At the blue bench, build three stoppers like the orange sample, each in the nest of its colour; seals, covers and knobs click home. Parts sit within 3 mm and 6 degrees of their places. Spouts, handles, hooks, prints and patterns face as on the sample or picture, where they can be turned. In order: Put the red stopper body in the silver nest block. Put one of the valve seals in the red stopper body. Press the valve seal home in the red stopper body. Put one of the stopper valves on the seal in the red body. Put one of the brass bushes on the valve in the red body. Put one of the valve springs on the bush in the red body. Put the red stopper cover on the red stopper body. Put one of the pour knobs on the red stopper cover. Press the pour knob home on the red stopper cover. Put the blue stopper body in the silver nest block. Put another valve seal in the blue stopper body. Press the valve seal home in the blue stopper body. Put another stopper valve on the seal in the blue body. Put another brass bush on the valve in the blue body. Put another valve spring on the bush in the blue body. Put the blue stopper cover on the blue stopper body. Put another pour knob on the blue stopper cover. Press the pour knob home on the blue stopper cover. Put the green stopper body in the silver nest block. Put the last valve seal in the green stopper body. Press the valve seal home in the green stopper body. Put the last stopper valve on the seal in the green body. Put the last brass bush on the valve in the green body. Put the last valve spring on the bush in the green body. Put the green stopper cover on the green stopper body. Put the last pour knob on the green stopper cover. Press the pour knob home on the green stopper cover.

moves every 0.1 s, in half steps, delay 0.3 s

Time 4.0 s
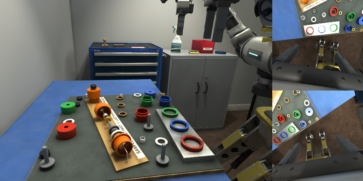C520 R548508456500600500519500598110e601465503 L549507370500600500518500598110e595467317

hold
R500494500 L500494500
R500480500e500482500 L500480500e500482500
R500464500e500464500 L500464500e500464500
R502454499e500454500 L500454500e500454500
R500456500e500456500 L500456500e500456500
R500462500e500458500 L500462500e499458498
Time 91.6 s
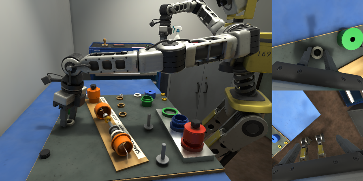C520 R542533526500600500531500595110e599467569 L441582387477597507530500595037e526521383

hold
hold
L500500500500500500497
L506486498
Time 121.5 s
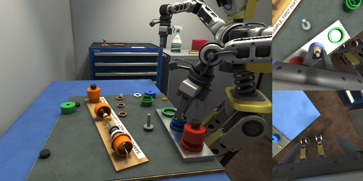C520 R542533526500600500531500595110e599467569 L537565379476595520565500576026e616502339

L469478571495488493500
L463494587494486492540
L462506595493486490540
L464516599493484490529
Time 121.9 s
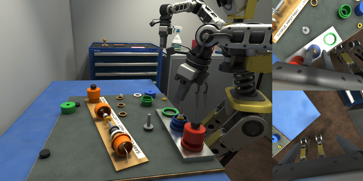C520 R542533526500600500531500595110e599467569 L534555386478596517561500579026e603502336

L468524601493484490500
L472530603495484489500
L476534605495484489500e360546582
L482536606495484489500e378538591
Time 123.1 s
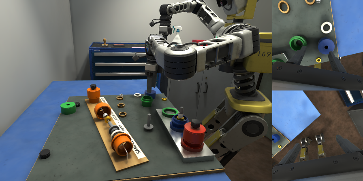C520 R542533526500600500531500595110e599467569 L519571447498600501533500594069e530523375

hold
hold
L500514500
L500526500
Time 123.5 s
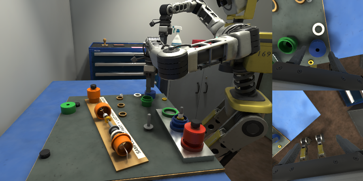C520 R542533526500600500531500595110e599467569 L519573452500600500530500595069e527525381

L500530497
L500528500500500500493
L500522500
L500514500
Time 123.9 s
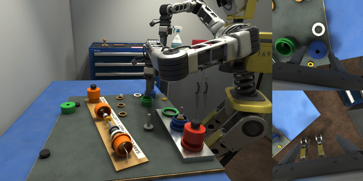C520 R542533526500600500531500595110e599467569 L519577452500600500530500595069e528527380

L500506500
hold
hold
L500500500500500500460
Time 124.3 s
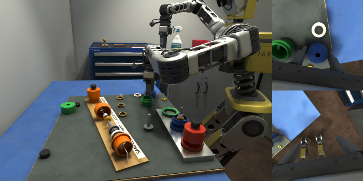C520 R542533526500600500531500595110e599467569 L519580452500600500530500595062e528529380

L500500500500500500460
L500500500500500500460
L500500500500500500490
L500500500500500500490
L500500500500500500490
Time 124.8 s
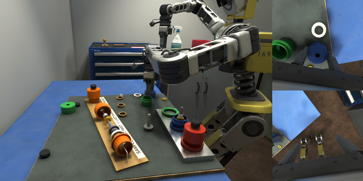C520 R542533526500600500531500595110e599467569 L519580452500600500530500595055e528529380

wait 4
L504478488
L506456474
L509440457
L514434444
L518430428
L522430416
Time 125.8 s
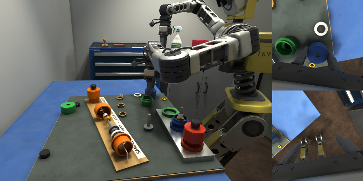C520 R542533526500600500531500595110e599467569 L520574448500600500530500595055e530525375

L523434408
L524440405
L525454404
L525468404
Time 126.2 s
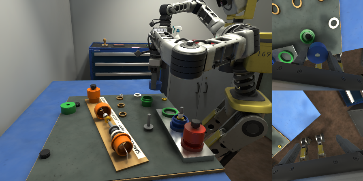C520 R542533526500600500531500595110e599467569 L524559432500600501530499595055e539517360

L525482404
L524494405
L524506405
L524512405e617478461
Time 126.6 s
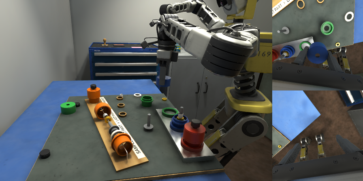C520 R542533526500600500531500595110e599467569 L529550412500600501530499595055e558511344

L523516408e615478475
L520518415e603482486
L516518430
L511514450
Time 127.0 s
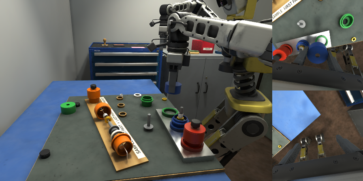C520 R542533526500600500531500595110e599467569 L535552392500600501530499595055e584505336

L506510474
hold
L500500500
hold
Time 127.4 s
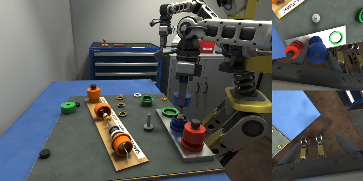C520 R542533526500600500531500595110e599467569 L538555378500600501530499595055e597503335

L500502500
L500516500
L500532500
L501536502
L500532500
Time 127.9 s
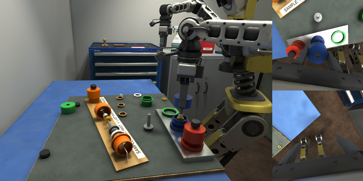C520 R542533526500600500531500595110e599467569 L538556378500600500530500595055e597503335

L500528500
L500524500
L500520500
L500516500
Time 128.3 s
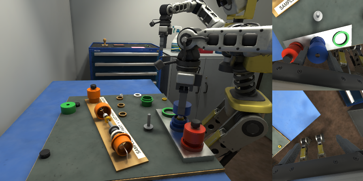C520 R542533526500600500531500595110e599467569 L538563378500600500530500595055e596502335

L500512500
L500510500
hold
L500502500
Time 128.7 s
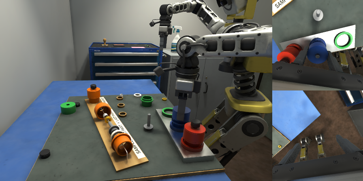C520 R542533526500600500531500595110e599467569 L538568378500600500530500595055e596502335

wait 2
L500508500
L500516500
L500526500
L500534500
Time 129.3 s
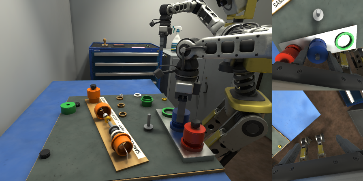C520 R542533526500600500531500595110e599467569 L538569378500600500530500595055e595502335

L500534500
hold
hold
hold
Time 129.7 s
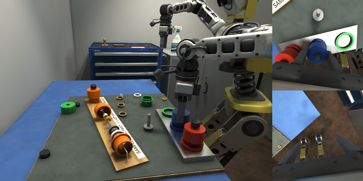C520 R542533526500600500531500595110e599467569 L538570378499600500530500595056e595501336

L501514502
L501504502500500497510
L501502502
hold
hold
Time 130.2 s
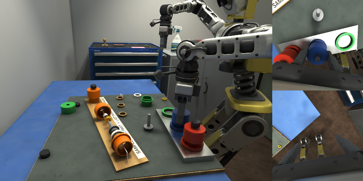C520 R542533526500600500531500595110e599467569 L538570378499600500530500595055e595502336

L499496498
L499478498
L496458498e510504498
L481450494500496503500e499510498
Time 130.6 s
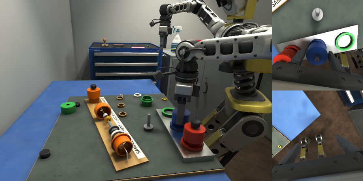C520 R542533526500600500531500595110e599467569 L538570378500600500531500595065e595502336

L456454487502492506500
L429464479503486508500
L409474471504482512473
L395484466502480513500
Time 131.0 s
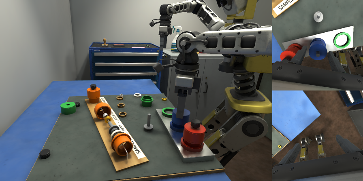C520 R542533526500600500531500595110e599467569 L535561377499600500529500596065e594503335

L390492465502478516500
L388500466502478516500
L389506464502478516500
L387510462499480516500
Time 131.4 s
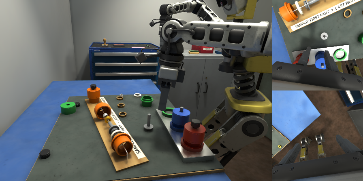C520 R542533526500600500531500595110e599467569 L515556371490599502516500599038e583505336

L387514462499480516500
L389518464499478516500
L389520464497478517500
L386520463497478517500
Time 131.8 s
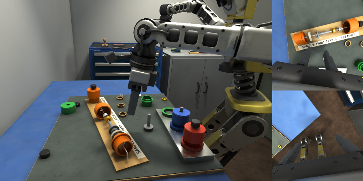C520 R542533526500600500531500595110e599467569 L492557363479598500500500600038e569509339

L387522462497478517500e428514541
L390532462497480517500e431514548
L394538465494480516500e427520559
L409546469495482513500
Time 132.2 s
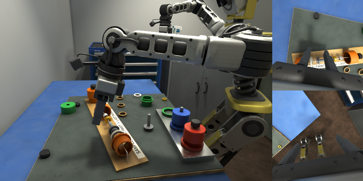C520 R542533526500600500531500595110e599467569 L468562355470595495484499599038e554513347

L424546473496486512500
L442542477497490510500
L460536484497492507500
L478520493
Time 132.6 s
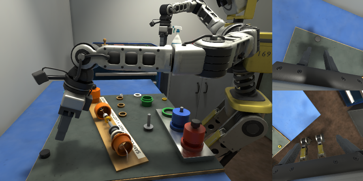C520 R542533526500600500531500595110e599467569 L447570348462592489470499596038e539518360

L492506496497500502500
hold
hold
L500514500
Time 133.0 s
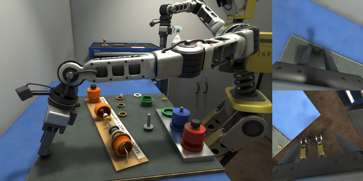C520 R542533526500600500531500595110e599467569 L440576345459590486466499594038e533520368

L500526500500500500493
L498526501
L500518500
hold
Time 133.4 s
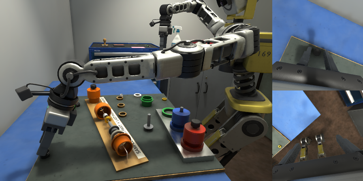C520 R542533526500600500531500595110e599467569 L440578345459590485466500594038e533521369

L499502498
hold
L500500500500500500469
hold
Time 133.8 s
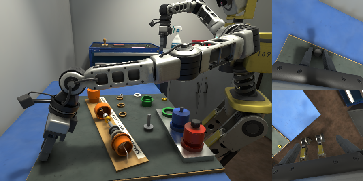C520 R542533526500600500531500595110e599467569 L440581345459590485467500594031e532522370

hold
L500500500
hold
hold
